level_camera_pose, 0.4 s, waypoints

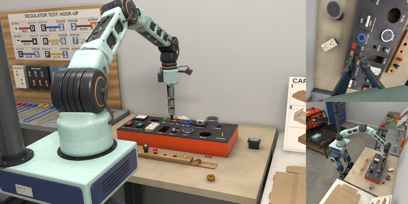R 53 439 1354, 0 100 0, 8 0 -100, 15. Base. Camera 560, -2 28 96, 100 6 0
R513610589500600500508500400015 B500500500

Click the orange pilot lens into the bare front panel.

R513611589500600500508500400007
